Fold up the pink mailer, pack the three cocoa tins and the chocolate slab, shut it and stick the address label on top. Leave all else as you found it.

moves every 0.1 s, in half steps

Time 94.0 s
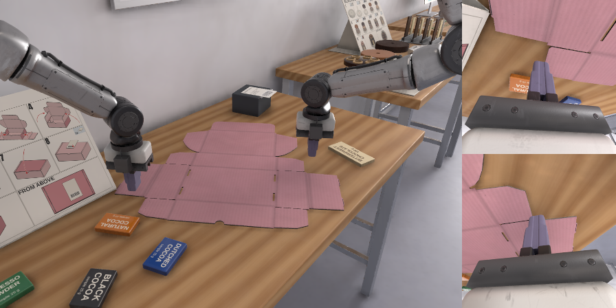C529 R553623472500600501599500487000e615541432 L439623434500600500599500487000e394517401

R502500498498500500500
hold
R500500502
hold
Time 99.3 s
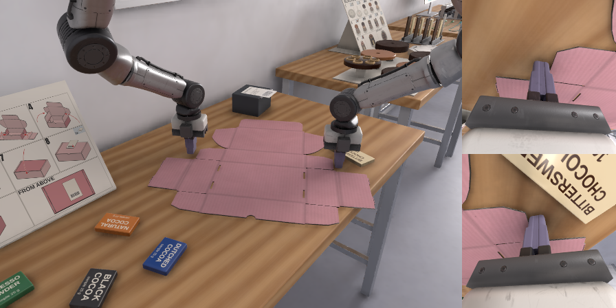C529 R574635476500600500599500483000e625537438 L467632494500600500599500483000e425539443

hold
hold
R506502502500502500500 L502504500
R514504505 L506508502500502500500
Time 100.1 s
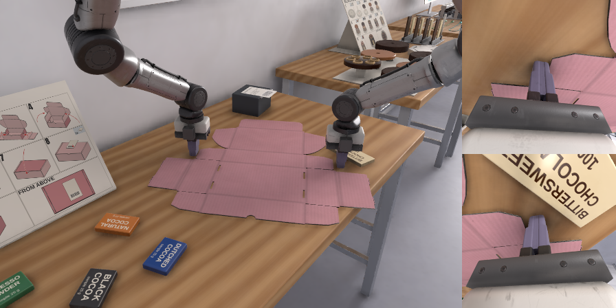C529 R575635476500600500598500482000e625537438 L469635495500600500598500482000e428540444

L506504502
hold
hold
hold
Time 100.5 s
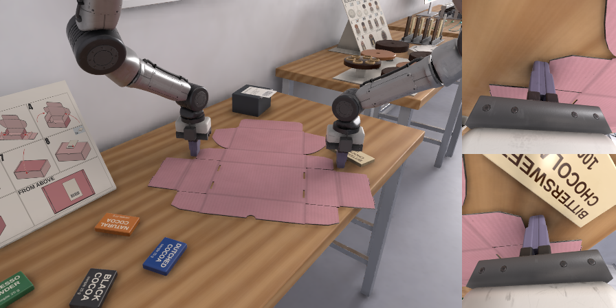C529 R576635476500600500598500482000e625537438 L470635496500600500598500482000e429540445

R496500502 L504500500
R490500503 L510500499
R488500503 L514502497
R490500501 L512502497
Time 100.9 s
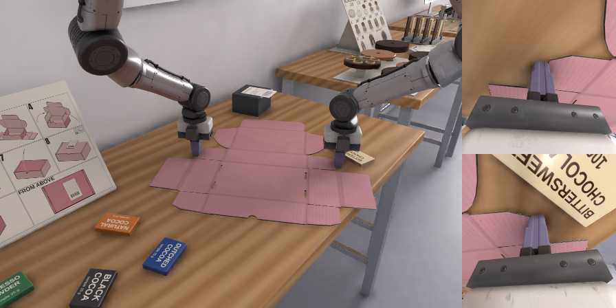C529 R574635477500600500598500482000e624537438 L471635496499600500598501482000e430540445

R492500501 L510500497
R492498501 L510498497
R492486501 L512488497
R490474501 L512474497
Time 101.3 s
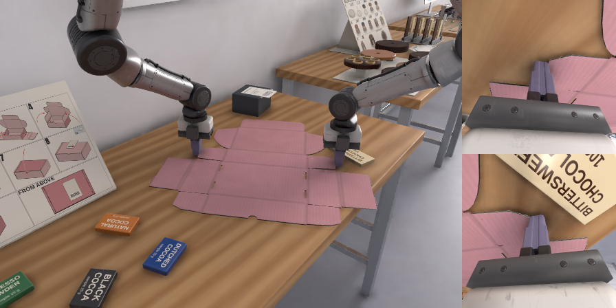C529 R574633477501600500598499482000e624537438 L471634495499600500598501482000e429540444

R486468503 L516468497
R484468503 L518468497
R482468503 L522468498
R478470504 L524470496
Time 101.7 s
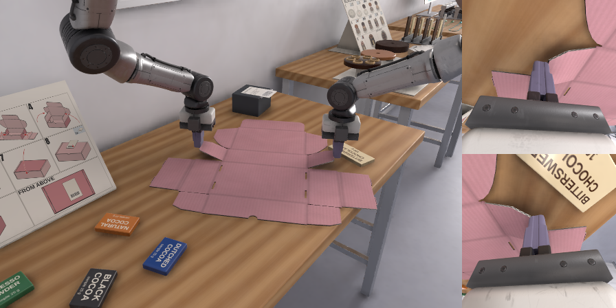C529 R572627477501600500598499482000e626536437 L473626495499600500598501482000e426539443

R476472504 L528474496
R478476504 L526478496
R498490500 L506490500e492494505
R522506496 L482504504
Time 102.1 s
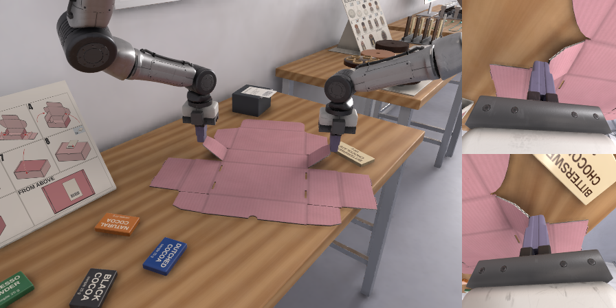C529 R570623477500600500598500482000e627535436 L475623495499600500598501482000e425538443

R535522493 L467520507
R531534494 L470534504
R518548496e493506511 L482550503
R504554500 L496556500
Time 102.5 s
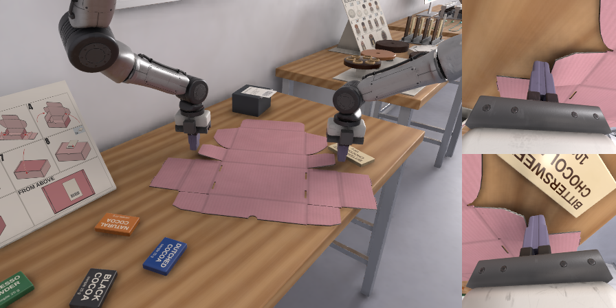C529 R576631476500600500598500482000e628535437 L470632496500600500598500482000e426539444

R492536501 L510534499
R484508503 L514508497
R486486503 L512486499
R490472503 L510474499
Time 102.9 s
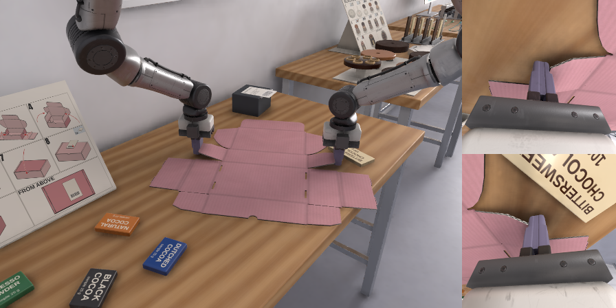C529 R573632477500600500598500482000e625537438 L472632495500600500598500482000e429540444

R490468501 L512468499
R488468501 L514466497
R480464504 L520462496
R471460506 L529460494
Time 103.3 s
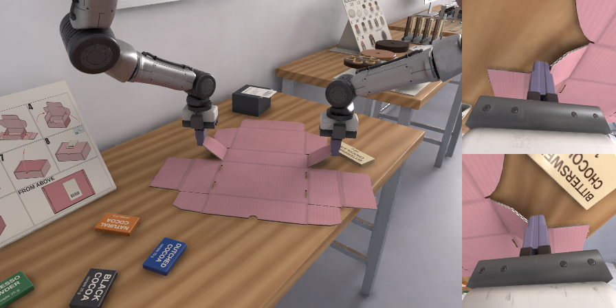C529 R569625478500600500598500482000e626536437 L476625494500600500598500482000e426539443

R461462507 L537464493
R457468508 L543470493
R451476510 L549476492
R449484510 L551484490e521508510
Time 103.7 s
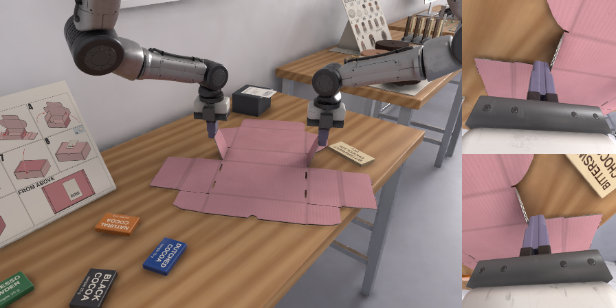C529 R560618479500600500598500482000e622538437 L485619493500600500598500482000e428540443

R447496510 L553494488
R449506510 L551506490
R451518510 L551518490
R453526508 L547526492
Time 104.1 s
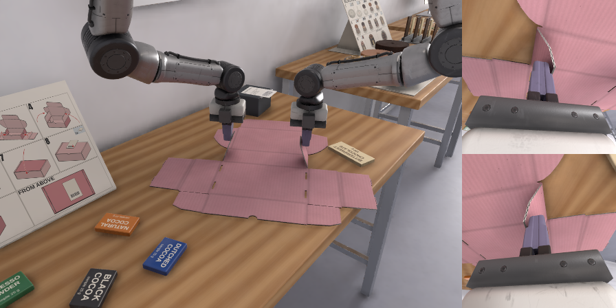C529 R549621481500600500598500482000e613543439 L497621491500600500598500482000e435543445

R459534507e458518519 L541534493
R465540505 L535540493
R473546506 L529546492
R480546502 L521546494
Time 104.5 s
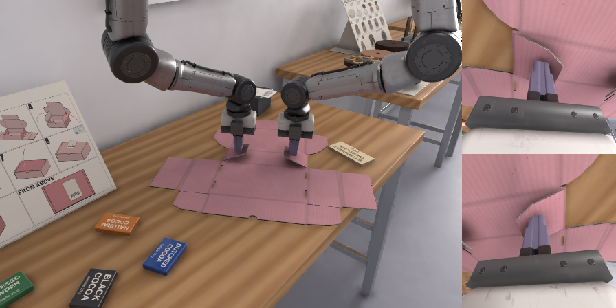C529 R542628483500600500598500482000e604547442 L503628490500600500598500482000e445545445

R490528501 L508528499
L502508500
hold
R500500500 L500500500
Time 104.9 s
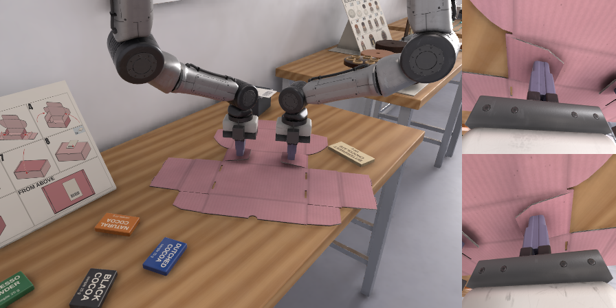C529 R541632483500600500598500482000e602548443 L504632489500600500598500482000e448546446

hold
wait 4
R508478495500502500500 L494476500500502500500
R519456490 L486454499
R531450489 L472450502
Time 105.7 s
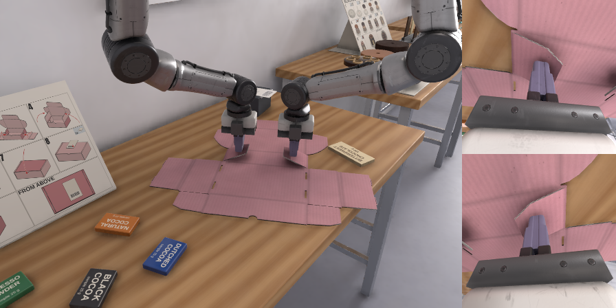C529 R542629482500600500598500482000e605546441 L503628489500600500598500481000e444545445

R541458489 L461460505
R549468490 L451470510e450484502
R555478489 L445480511
R559492489 L443492511
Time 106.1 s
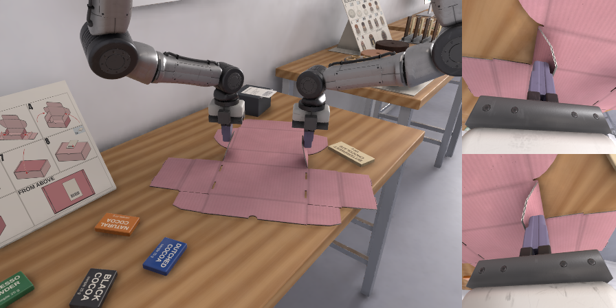C529 R551620480500600500598500482000e616542437 L495620491500600500598500481000e434542444

R561502487 L439502509
R572510474e555466489 L424508502
R582512459e564458483 L408512492
R585514447 L401514482
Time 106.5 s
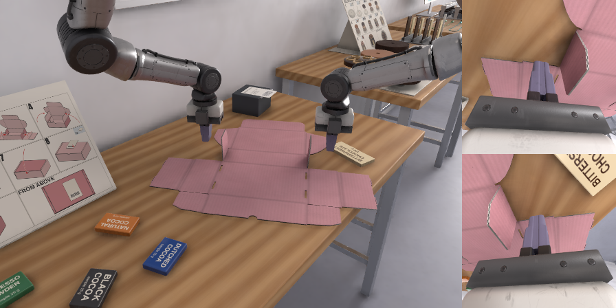C529 R569621474500600500598500482000e628534435 L477621491500600500598500481000e424538441

R579514440 L404514474
R568516429 L409516460
R557516420 L418518447e447474458
R551518412 L421518437
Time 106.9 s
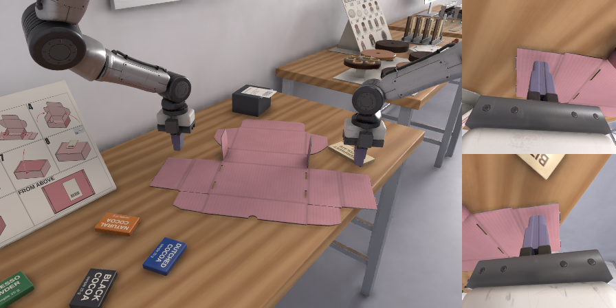C529 R584625459500600500598500481000e637525427 L457625483500600500598500481000e412533433

R547520416 L425520440
R538538429 L438538449
R528554448 L455554464
R514542475 L477542482
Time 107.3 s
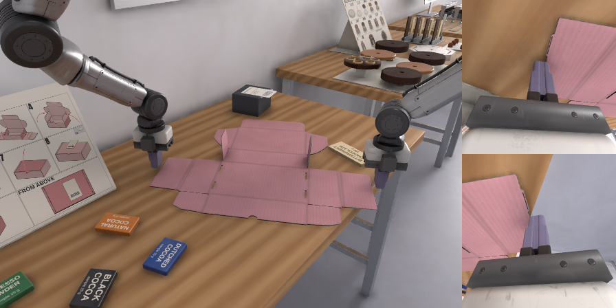C529 R591631445500600500598500481000e636522419 L445631473500600500598500481000e407531425

R503520492 L494520496
hold
R498502502 L500502500
hold
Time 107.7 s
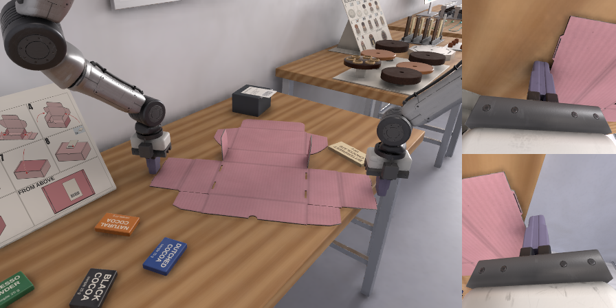C529 R592635443500600500598500481000e635523419 L443635471500600500598500481000e408532425

hold
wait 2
R496500502 L506500499
R490500503 L512500497
R486500503 L514500497
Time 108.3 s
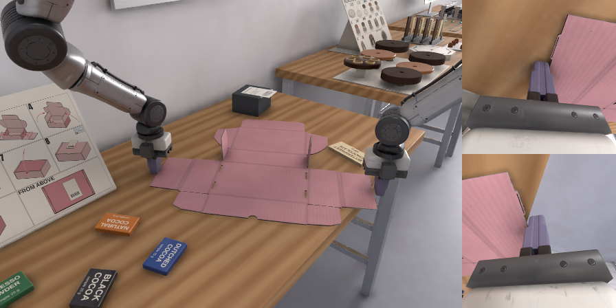C529 R591635443500600500598500481000e634524419 L444635471500600500598500481000e408532425

R488500501 L512500499
R486500503 L508502499
R486498503 L504500500
R484490503 L502490500
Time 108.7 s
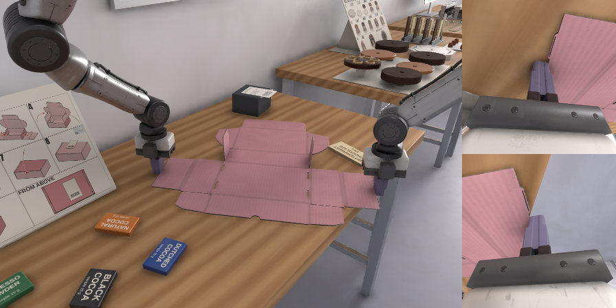C529 R591635443502600500598498481000e634524419 L446635471500600500598500481000e409532425

R484480503e512492503 L502480500
R486476503 L506476499
R490476503 L514478497
R488476501 L514478497
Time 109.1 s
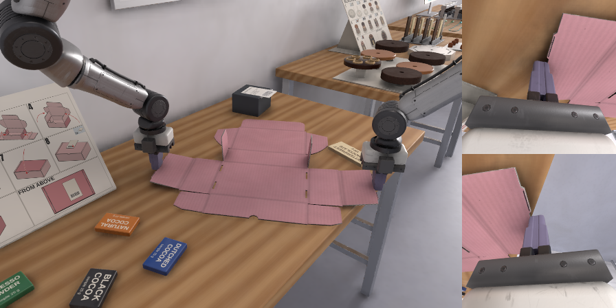C529 R590631444501600500598499482000e636522419 L445631471499600500598501482000e406531424

R486476503 L516478497
R484478503 L518478497
R482480503 L520480496
R480480504 L522482496
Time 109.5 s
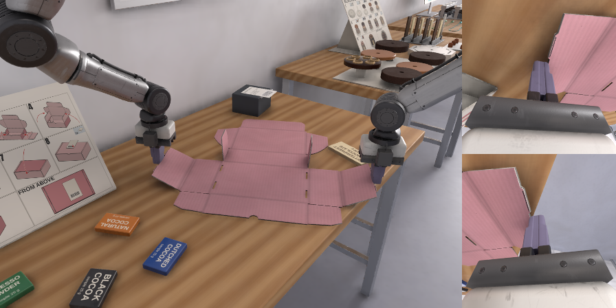C529 R588627444501600500598499481000e637520418 L447626471499600500598501482000e405529423

R480480504 L524484496
R478484504 L527484494e498498504
R476486504 L529486494
R473486506 L531488494
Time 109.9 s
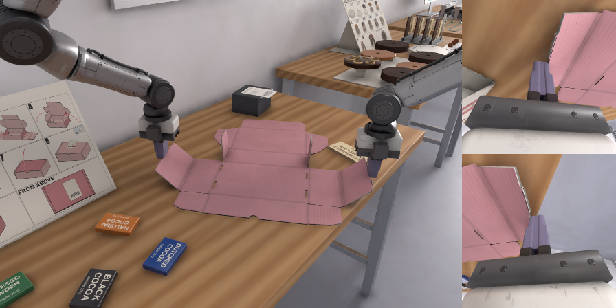C529 R585622444501600500598499481000e637520417 L450622470498600500598502482000e404528423

R476490504 L527492494
R496496500 L504498500
R520500496 L480502504
R533498493 L470496504
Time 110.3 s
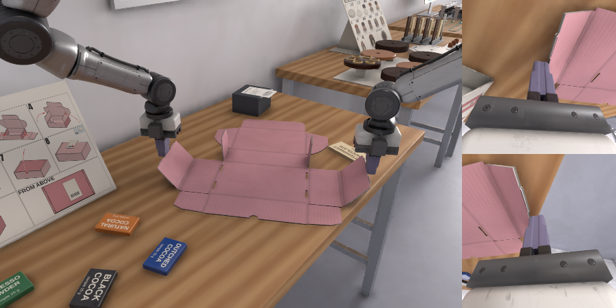C529 R585620444500600500598500481000e638519417 L451620470500600500598500481000e403528423

R529490490 L472490502
R517492493 L482492503
L492496501
hold
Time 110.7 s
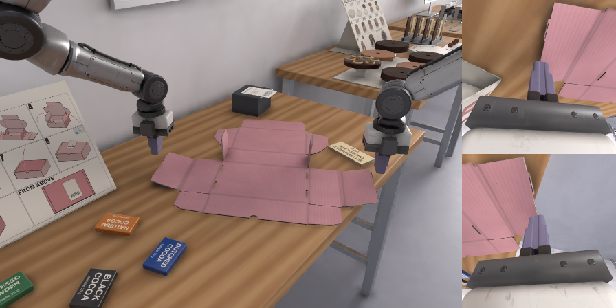C529 R589619443500600500598500481000e641516416 L447619470500600500598500481000e400526422

hold
R483502462 L505504460
R462506429e468502453 L511508421
R445512409 L517514397
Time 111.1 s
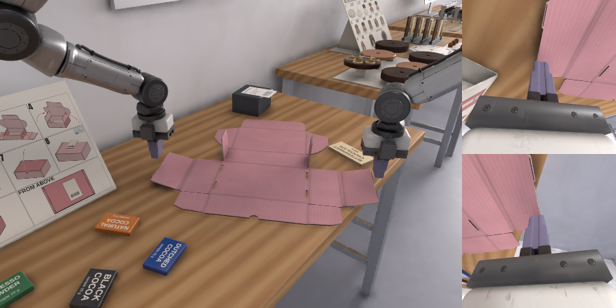C529 R586619439500600500598500481000e638516412 L448619465500600500598500481000e400525417

R440518425 L526518408
R433524438 L539524419
R432534446 L544534423
R443554463 L539554443e538530483
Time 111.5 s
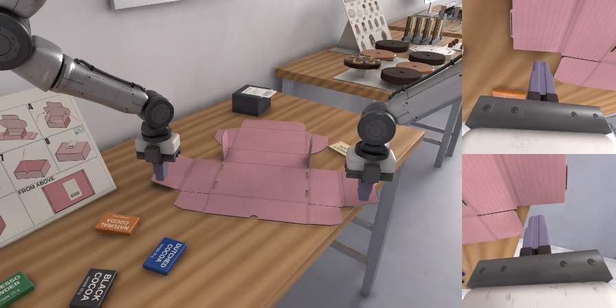C529 R571625421500600500598500482000e624520401 L455625444500600500598500481000e403527407

R459568483 L531568468e544536500
R478552498 L519552490
R492524499 L508524495
R498506498 L502506498
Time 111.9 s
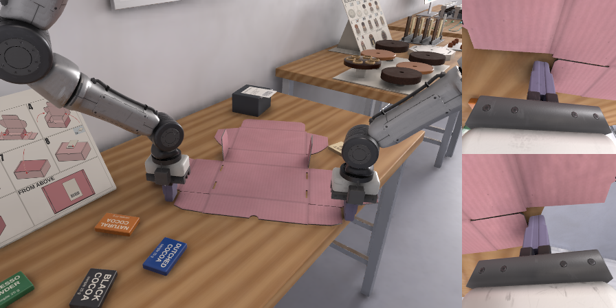C529 R566635419500600500598500481000e615526401 L459635439500600500598500481000e410533407

hold
hold
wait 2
R494500501 L504502500
R490500503 L508502499
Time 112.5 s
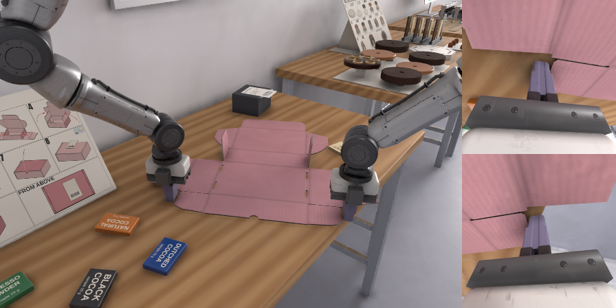C529 R564635419500600500598500481000e614526401 L460635439500600500598500482000e410533407

R488500503 L514502497
R490502501 L516502497
L514502497
R494498501 L510500497
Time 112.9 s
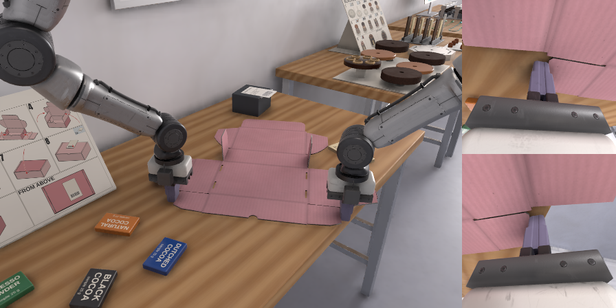C529 R563635420501600500598499482000e613527401 L461635439499600500598501481000e411533407

R494488501e508498503 L512488497
R492474501 L514474497
R486466501 L514468497
R482466503 L516468497
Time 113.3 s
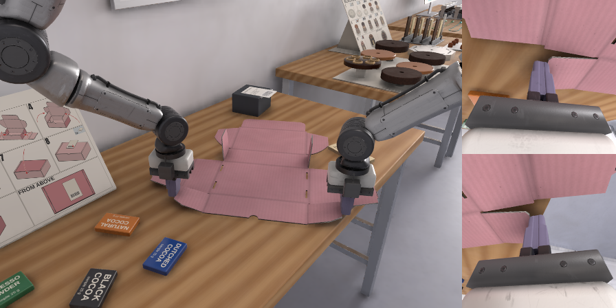C529 R563630420501600500598499482000e615525400 L462630439499600500598501481000e409532406

R480468504 L520468496
R478470504 L522470496
R475474506 L526474496
R478478504 L524478496
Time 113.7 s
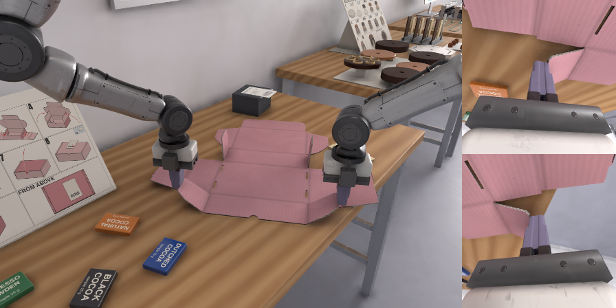C529 R560624420501600500598499482000e616523398 L465624438499600500598501481000e408531404

R496490502 L504490500
R520504496 L480504504
R535522493 L467522507
R533534493 L469534506
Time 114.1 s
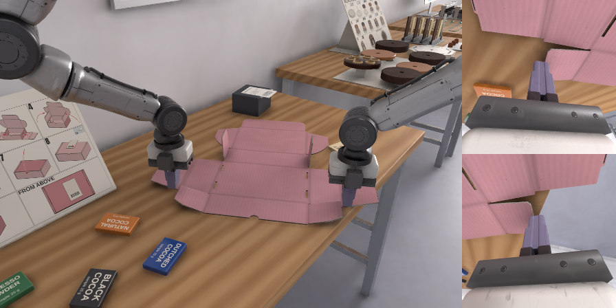C529 R564626419500600500598500481000e618522398 L461626439500600500598500481000e407530404

R518548497 L482548503e511510515
R504554500 L494554501
R492536503 L506536500
R484510503e489512509 L514508495
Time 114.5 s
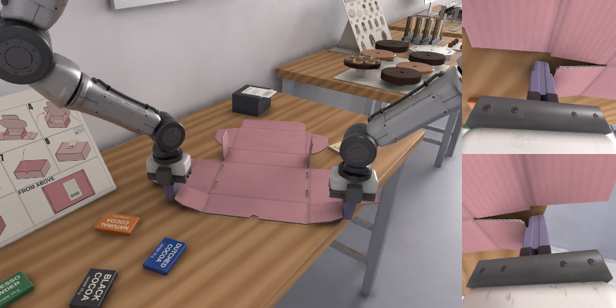C529 R564634420500600500598500481000e614526401 L461635439500600500598500481000e410533407

R486486501 L516486495
R490472501 L512474499
R490468501 L510468499
R488468503 L512466497
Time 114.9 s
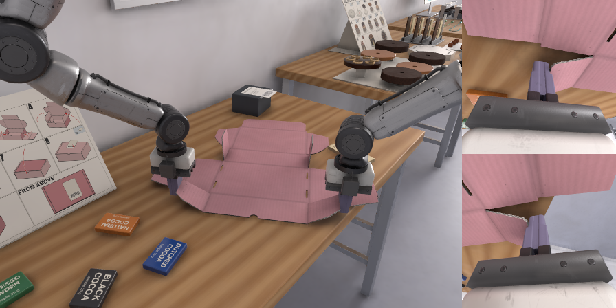C529 R562629420500600500598500481000e615525400 L463629439500600500598500481000e409532406

R480464504 L520464496
R471460506 L529460494
R461462507 L539462493
R457468508 L543470492
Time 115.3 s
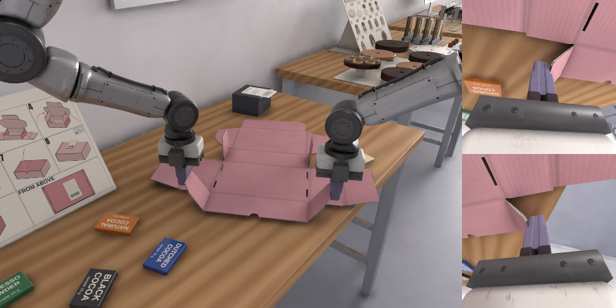C529 R556622421500600500598500481000e614523397 L469622438500600500598500481000e409531404

R453476508 L549478490
R449484510e470516498 L551484490
R447496510e464522503 L553494490
R449506512 L551506490
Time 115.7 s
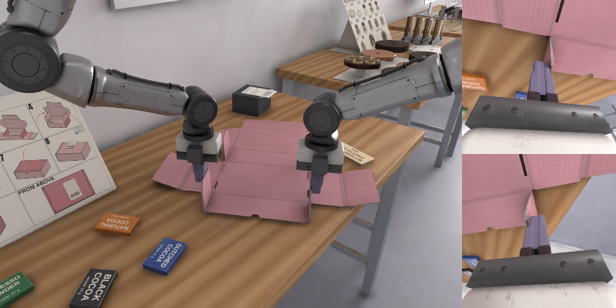C529 R544618423500600500598500481000e608526396 L481618435500600500598500481000e414535403

R451516510 L549518490e538524507
R453526508 L545526492
R459534509 L541534493
R465540507 L537540493
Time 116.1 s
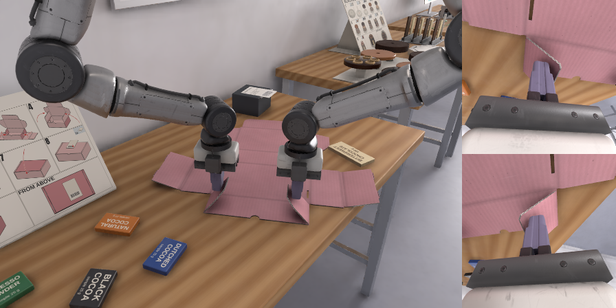C529 R534624425500600500598500481000e598531399 L490624433500600500598500481000e423540404

R473546506 L529546494
R480546504 L518546496
R490528503 L510530497
R498510502
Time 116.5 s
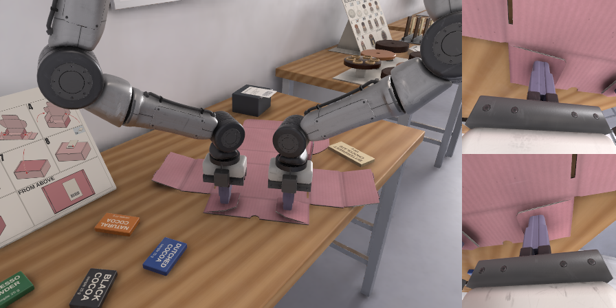C529 R531632426500600500598500481000e591535402 L494632433500600500598500481000e430544404

L500500500
R500500500
hold
hold
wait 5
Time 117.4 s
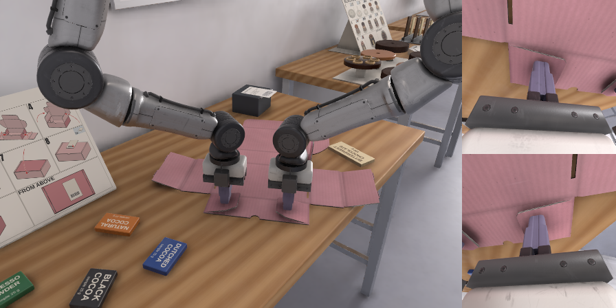C529 R531632426500600500598500481000e591535402 L494632433500600500598500481000e430544404

L500502502
hold
hold
hold
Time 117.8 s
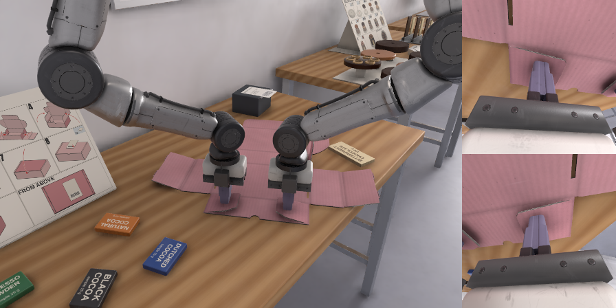C529 R531632426500600500598500481000e591535402 L494632433500600500598500481000e430544404

R510478497 L496476502
R522456496 L490452503
R535450493e548474482 L478450504
R543458493 L463458507
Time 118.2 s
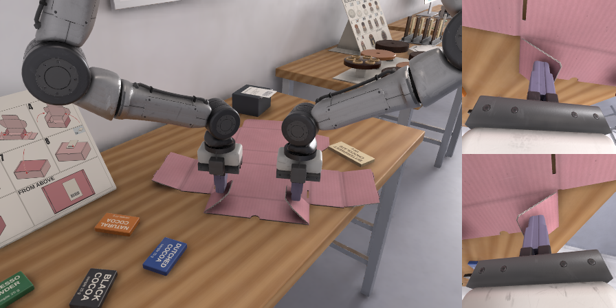C529 R536623425500600500598500482000e597532399 L490623434500600500598500481000e425541403

R551468492 L451468512e450474504
R555480490 L445480510e451474506
R559492489 L443494509
R555498489500498500500 L447498512500504500500
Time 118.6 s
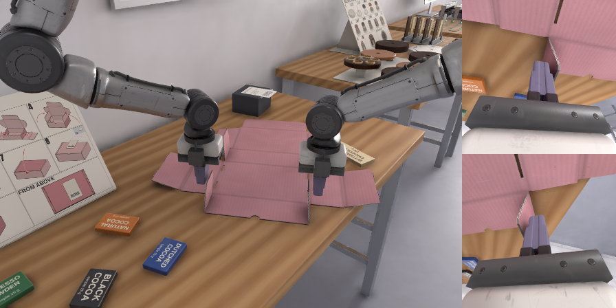C529 R548620423500600500598500482000e608526397 L479620436500600500598500481000e415536404

R537482493500486500500 L463482507500516500500
R516462499500470500500 L482464504500530500500
R501460508500462500500 L496464500500536500500
R492468519500462500540 L502476498500538500540
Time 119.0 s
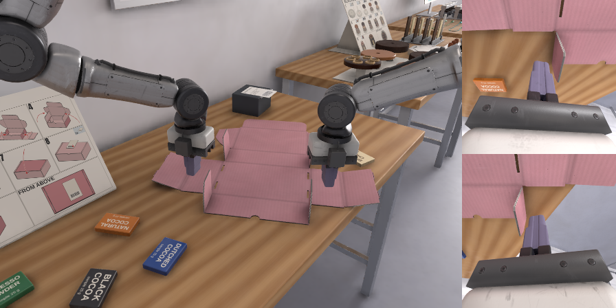C529 R551613423500600500600500503000e616523399 L475614437500600500592500460000e409532406

R485480533500462500540 L504486498500538500540
R478490542500462500540e506532551 L504490498500538500540
R474496548500462500540e499538556 L506494499500538500540
R474498550500462500540 L506496499500538500540
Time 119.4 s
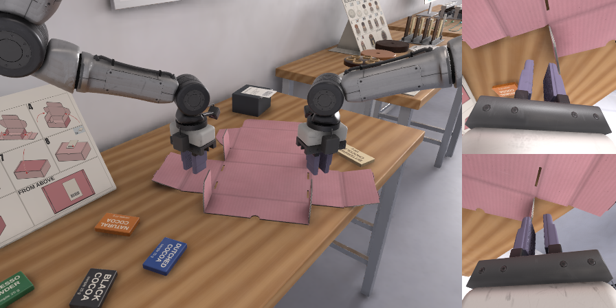C529 R547611432500600500595500531021e618529409 L476612436500600500577500436024e407531410

R474500550500462500540 L508498499500538500540
R474500550500462500540 L508498497500538500540e498500526
R472500550500462500540 L508498497500538500540
R472500550500462500540 L506500499500538500540
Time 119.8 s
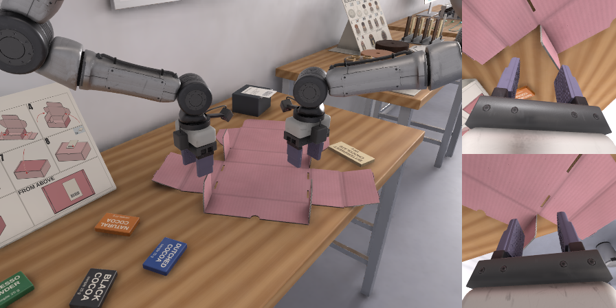C529 R541611442500600500584500554053e616537421 L478611436500600500558500419055e407531415

R474500550500464500540 L508500497500538500539
R474500550500464500532 L508500497500536500500
R474500552500462500500 L508500497500536500500
R474500550500462500500 L508502499500538500500
